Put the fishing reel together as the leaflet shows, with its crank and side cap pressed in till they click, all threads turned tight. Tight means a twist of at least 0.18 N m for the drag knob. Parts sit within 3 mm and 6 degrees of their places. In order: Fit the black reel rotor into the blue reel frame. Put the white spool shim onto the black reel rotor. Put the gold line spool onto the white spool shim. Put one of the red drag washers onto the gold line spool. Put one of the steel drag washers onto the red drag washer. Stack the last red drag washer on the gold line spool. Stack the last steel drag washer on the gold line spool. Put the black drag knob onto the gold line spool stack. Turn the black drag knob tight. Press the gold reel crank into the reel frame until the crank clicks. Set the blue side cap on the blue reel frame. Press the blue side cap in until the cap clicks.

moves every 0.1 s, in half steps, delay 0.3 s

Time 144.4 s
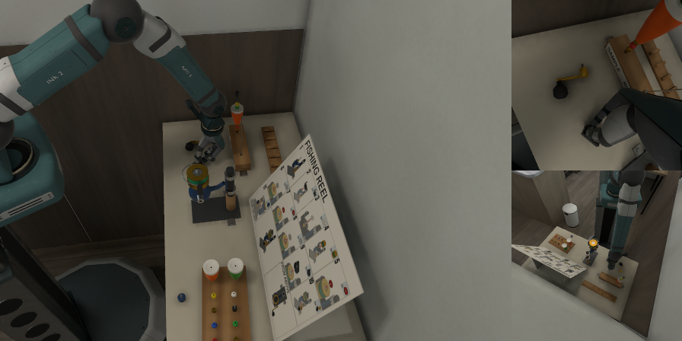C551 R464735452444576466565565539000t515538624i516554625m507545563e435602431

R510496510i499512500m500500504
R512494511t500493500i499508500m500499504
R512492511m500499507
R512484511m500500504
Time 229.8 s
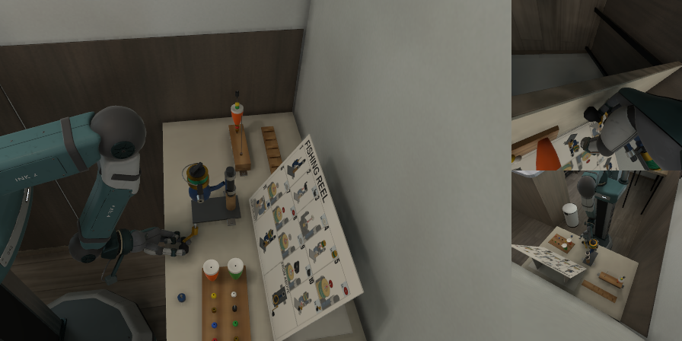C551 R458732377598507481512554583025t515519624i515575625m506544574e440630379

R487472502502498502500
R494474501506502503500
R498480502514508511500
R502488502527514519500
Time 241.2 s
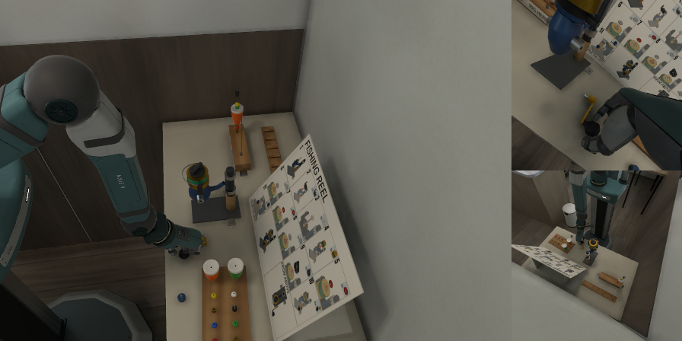C551 R459737375482598504598518513022t515521624i515572625m507543573e432593364

R514462502505510497500
R519468507512518492500
R526482513521528487500
R531498518527536485500
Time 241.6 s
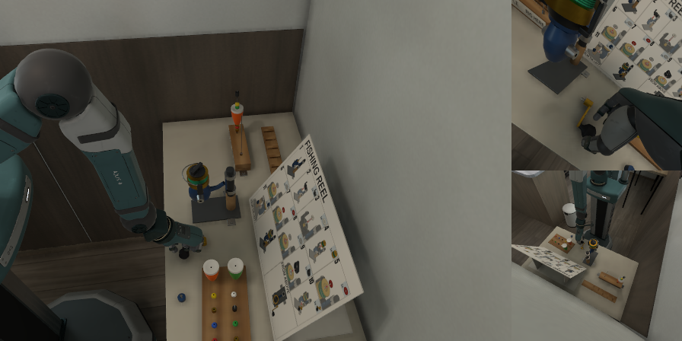C551 R461733376483598506598517511022t515521624i515572625m506543574e430590363

R531506518529536485500
R526506515524528488500
R516504511518520491500
R507502505
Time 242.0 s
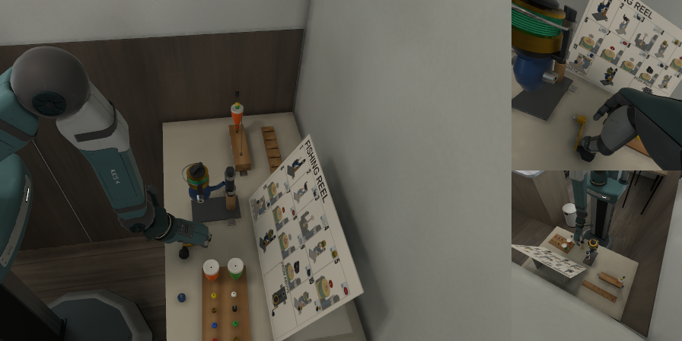C551 R467730379495597524599507491022t515521624i515572625m506543574e429589363

R502502500502502498500
hold
hold
R504518503i500499500
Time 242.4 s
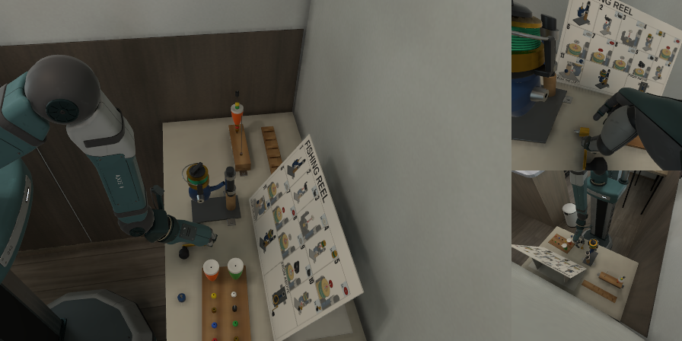C551 R470730382503594535598504479022t515521624i515572625m506543574e432593364

R505534505t501504499i500495499m500500499
R505538509500498500500t501503500i500497500m499500500
R503530509t500504500i500497500
R499516506t500501501i500500501m500500501
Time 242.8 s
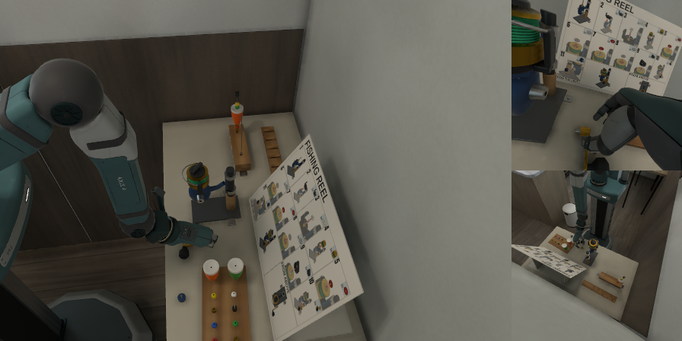C551 R471733382503594535598504480021t515521624i515572625m506543574e433595364

Rt500502500i500496499m501500500
Rt500499500i499500500
hold
Rt500504500i500496500
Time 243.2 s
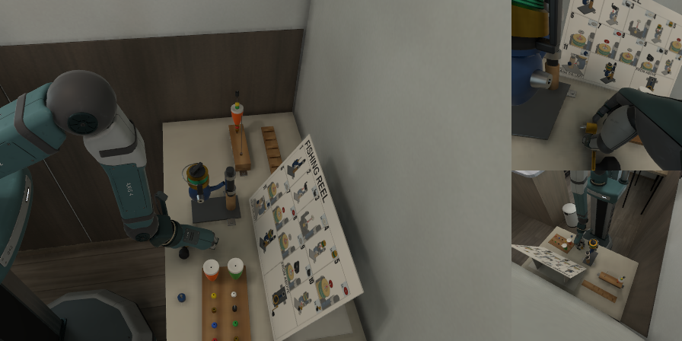C551 R471738384503594535598504481016t515525624i516569626m506543574e436601366

Rm499500501
Ri500495500
Rt500504500i500496500
Ri500496500
Rt500504500i501495500
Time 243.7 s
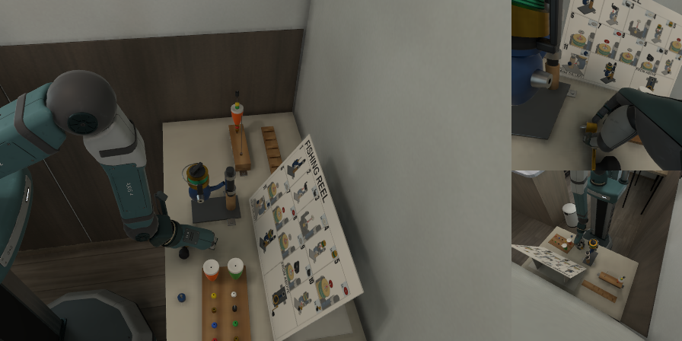C551 R471738384503594535598504481010t515528624i515565625m506543574e436601366

Rt500503499i501496499m500500499
Rt501512496i502488495m500500497
Rt502520493i503480492
Rt502522492i503479492m500500497
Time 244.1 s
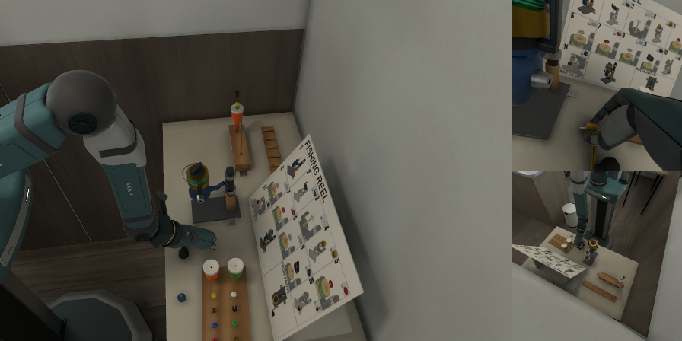C551 R471738384503594535598504481007t515531625i516562626m506543575e436601366

Rt502522492m500500497
Ri504480492m500500497
Rm500500497
Rm500500497
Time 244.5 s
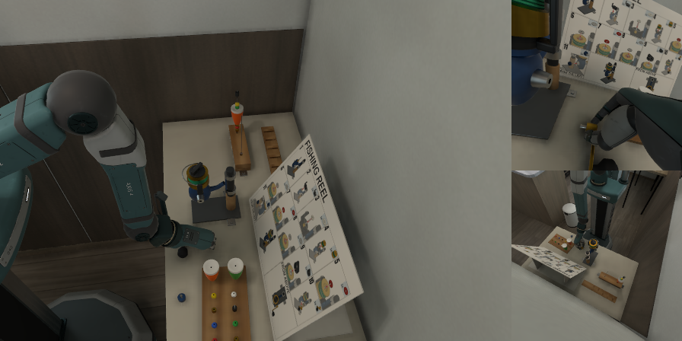C551 R471738384503594535598504481004t516532624i516560625m506543571e436601366

hold
Ri501479491m500500497
hold
Rm500500497
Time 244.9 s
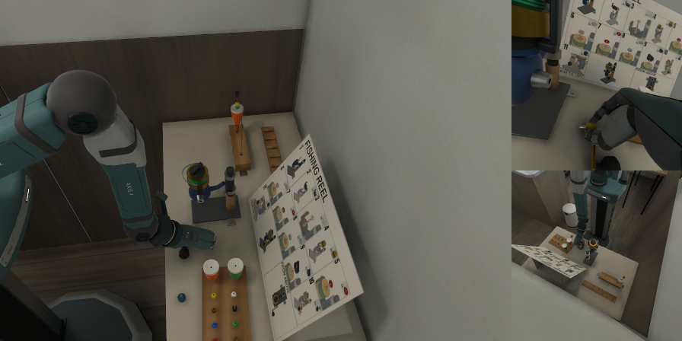C551 R471738384503594535598504481004t516533624i519560625m506544567e436601366

hold
Rt505521492m500501498
hold
Rt502501499i497492496m499498503
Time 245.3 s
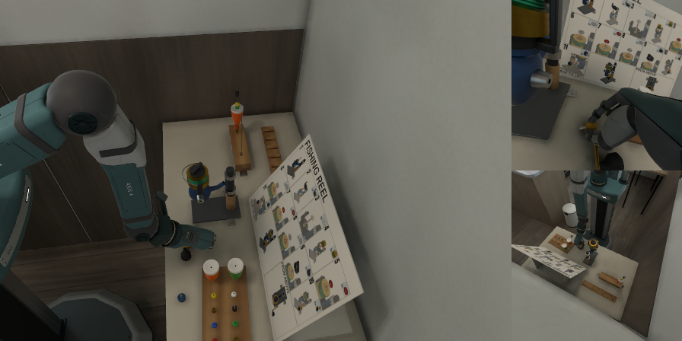C551 R471738384503594535598504480003t515533623i522559625m506544564e436601366

Rt499488500i499506500m500500506
Rt500487500m500500506
Rt500486500i502505500m500500506
Rt499493500i501506500m500499504
Rt499500500i500507500m500498503
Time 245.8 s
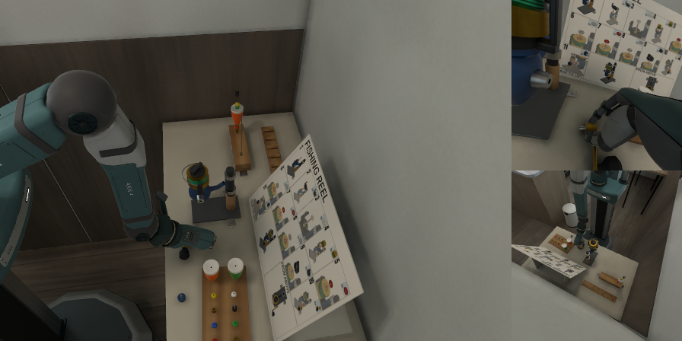C551 R471738384503594535598504481007t515529624i520559624m506543566e436601366

Rt500503501i500508501m500498503
Rm500498503
Ri499502500m500498503
Rt500501500m500498503
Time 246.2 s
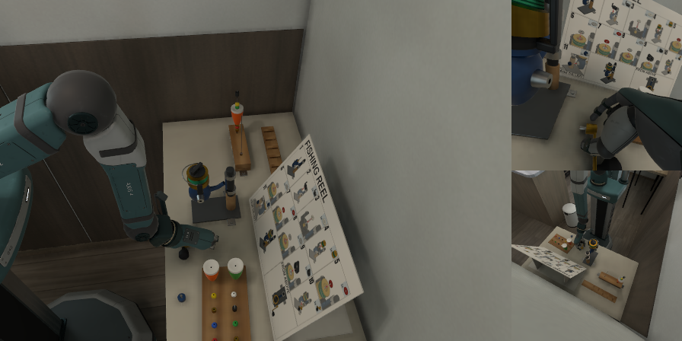C551 R471738384503594535598504481022t514518624i522568625m506542572e436601366

Rm500498503
Rm500498503
Rm500499503
Rm500499503
R500502498m500499503
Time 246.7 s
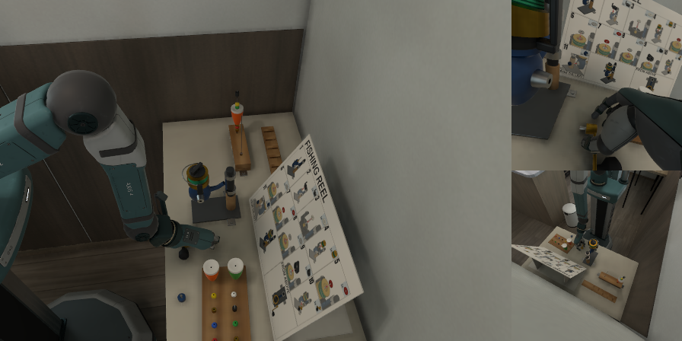C551 R471738384503594535598504481019t514521624i521572625m506538578e436601366

R499502496502502500500m500499503
R499502496502504500500m500499503
Rm500499503
R498500498m500499503
Rm500499503
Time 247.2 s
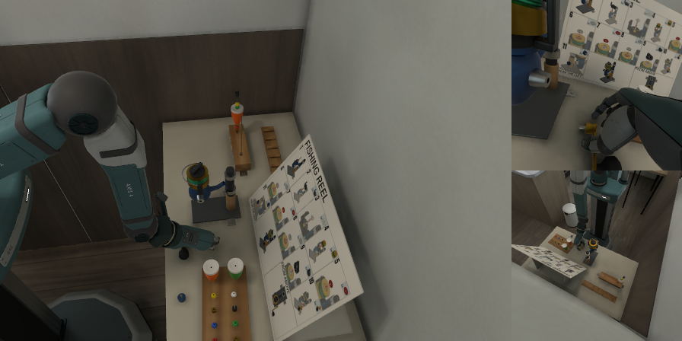C551 R471738383503593536598504479018t514521624i521572625m506537583e436601366

Rm500499503
Rm500499504
Rm500501505
Rm500505508
Rm500505508
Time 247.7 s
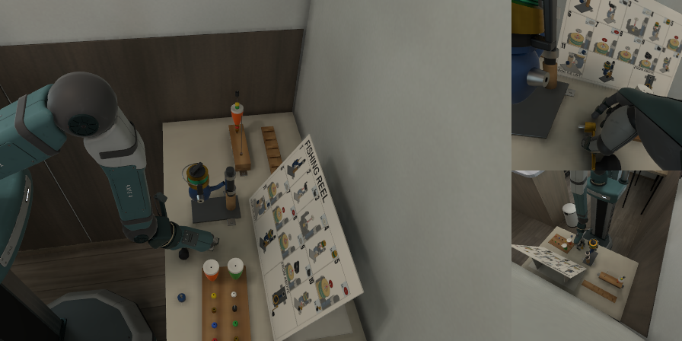C551 R471739383504593536598504479018t514521624i521572625m506535587e436602366

Rm500504507
Rm500502505
Rm500501504
Rm500501504
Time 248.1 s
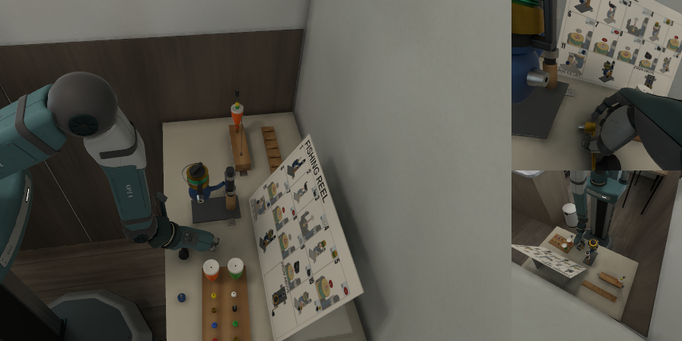C551 R471739383504593536598504479019t514521624i521572625m506539596e436602366

Rm499501504
Rm499501504
Rm500501504
Rm500501504
Rm500501504
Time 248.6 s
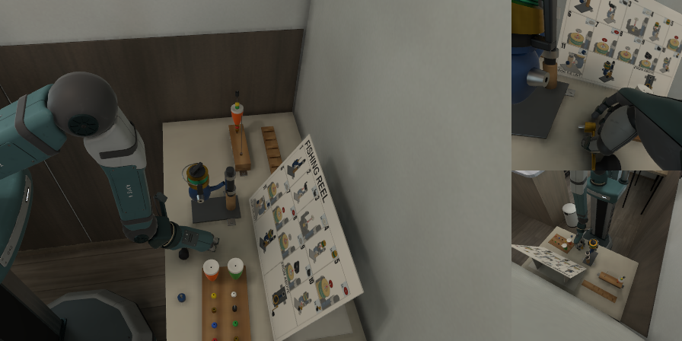C551 R471739383504593536598504479021t514521624i521572625m505541604e436602366

Rm500501503
Rm500502504
Rm500502504
Rm500502504
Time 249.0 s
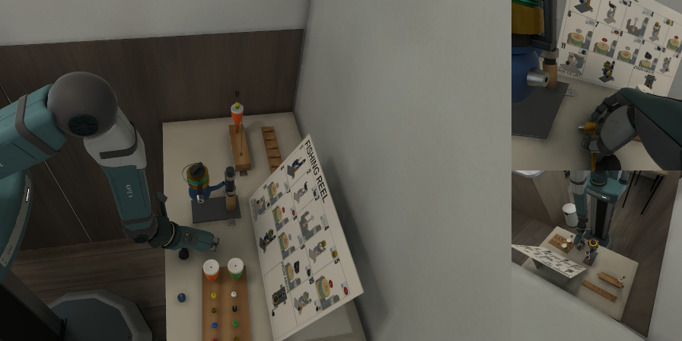C551 R471739383504593536598504479021t514521624i521572625m505542609e436602366

Rm500502504
Rm499503504
Rm499504504
Rm499505505
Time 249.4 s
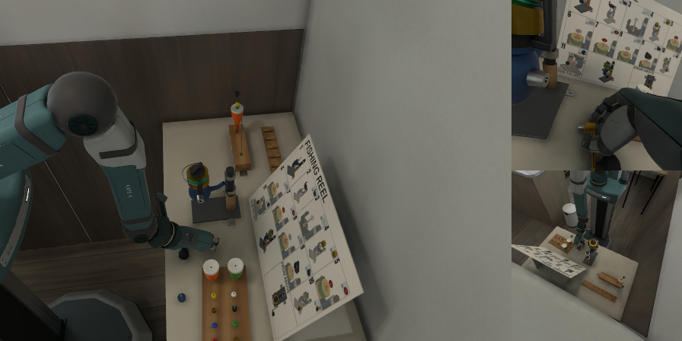C551 R471738383504593536598504479022t514521624i521572625m505544613e436601366

Rm499507505
Rm500508506
Rm500509506
hold
Rm501506505
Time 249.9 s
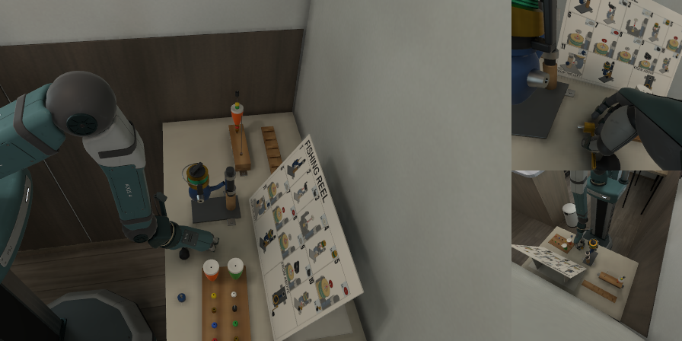C551 R471738383504593536598504479022t514521624i521572625m505545614e436601366

Rm500499502
Rt507499500
Rm499498501
Rt506499500m500499500
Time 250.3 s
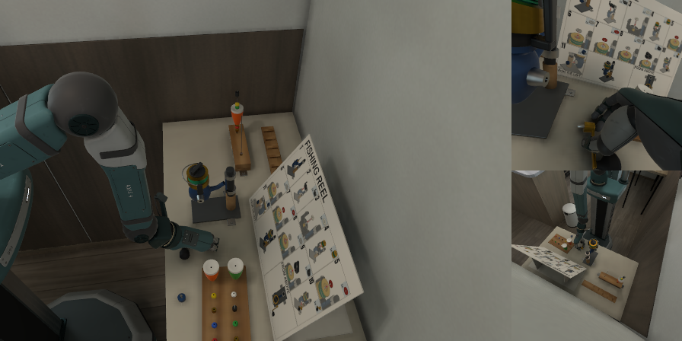C551 R471739383504593536598504479027t514521624i521572625m505553621e436602366

Rm500499500
hold
hold
hold
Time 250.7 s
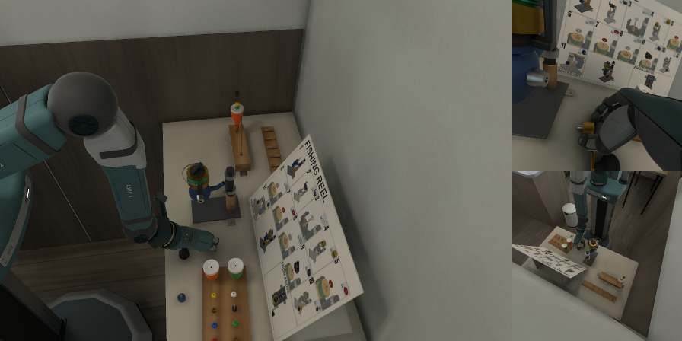C551 R471739383504593536598504479026t521520624i521572625m504551622e436602366

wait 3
R503500496500502500500
R503500492
R502500488500502500500
R502500488500504500500
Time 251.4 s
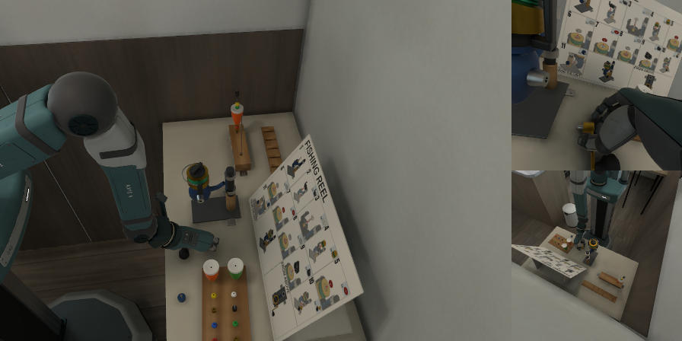C551 R471739383504593536598504479026t522520624i521572625m505550622e436602366

hold
hold
R497500504
R497500506500498500500
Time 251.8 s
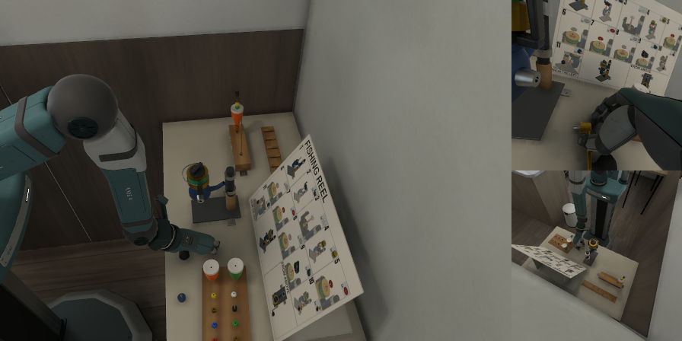C551 R471739381504593536597504477026t522520624i521572625m505550622e436602364

R499500504
hold
hold
hold
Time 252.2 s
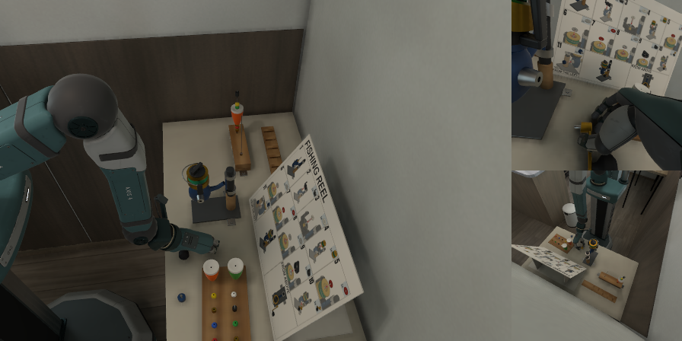C551 R471739381504593536597504477026t522520624i521572625m505550622e436602365

R498500502
R495500505500498500500
R495500505
R497500506
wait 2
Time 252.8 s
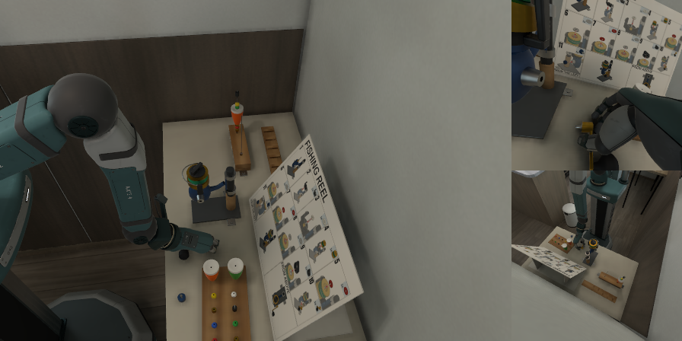C551 R471739382504593536597504478026t522520624i521572625m505550622e436602365

hold
Rt500514500i501492501
Rt499514501
Rt499515500i501491500
Rt500513498i500489498
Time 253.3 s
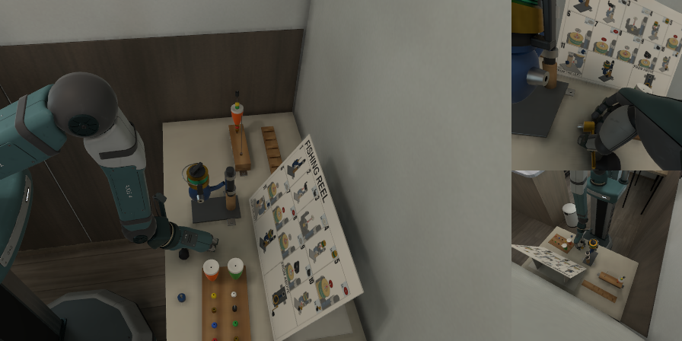C551 R470739383504593536598505478026t522520624i521572625m505550622e436602366

Rt501516497i499488498
Rt501522494
Rt501523493i499487497
Rt500527489
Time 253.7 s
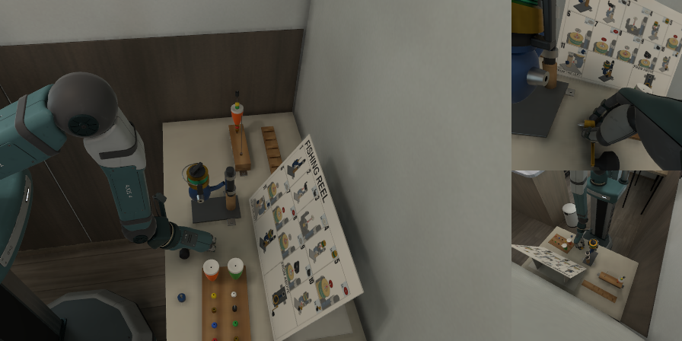C551 R470739383504593536598505478010t521533625i522565626m505550622e436602366

Rt500526489
Rt502526488
hold
hold
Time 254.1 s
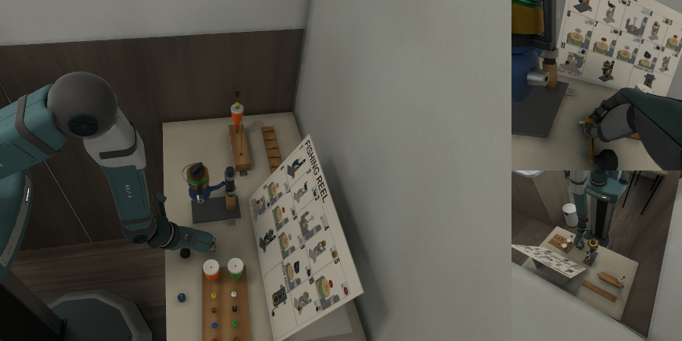C551 R470739383504593536598505478005t522539625i522567628m505550622e436602366

Rt505486500i500499500
Rt508487500m500499500
Rt510486499
Rt503491500
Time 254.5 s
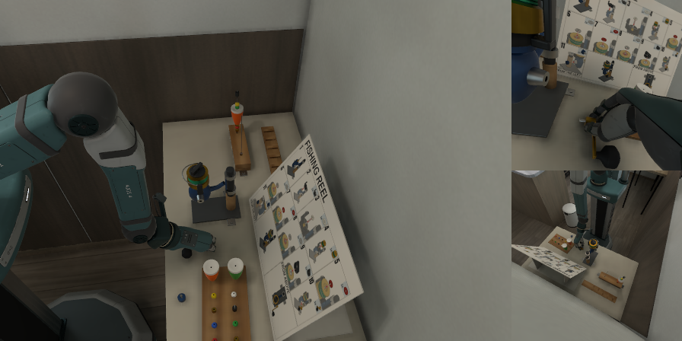C551 R470739383504593536598505478002t522543624i523570628m505550622e436602366

Rt497500501
Rt494504501m500501500
Rt495506501
hold
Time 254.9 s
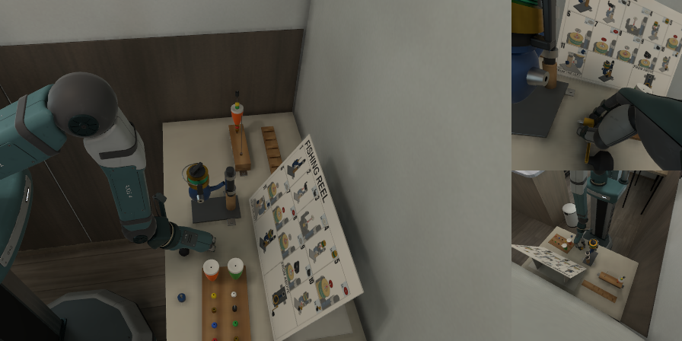C551 R470739383504593536598505478016t531528623i523569628m505550622e436602366

hold
hold
hold
Ri498489498
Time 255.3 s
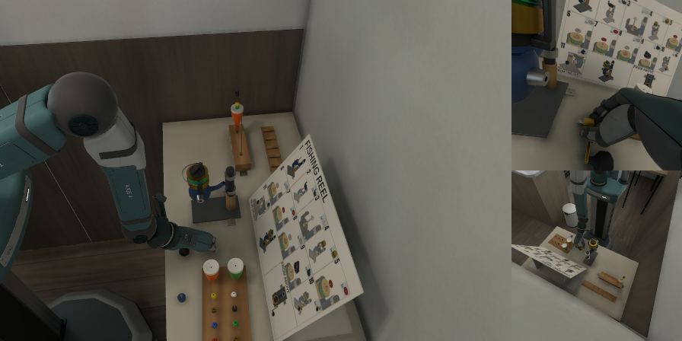C551 R470739383504593536598505478012t525533625i523569628m505550622e436602366

Ri498487497
hold
Rt500502499
Rt500505498
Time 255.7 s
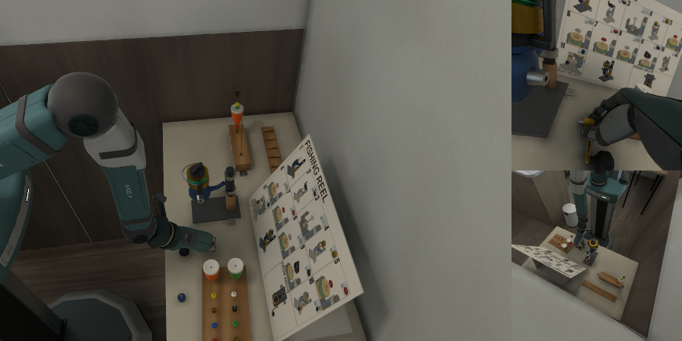C551 R470739383504593536598505478010t525533625i522567628m505550622e436602366

Rt499508497
Rt499511497
Rt499512497
Rt500513497
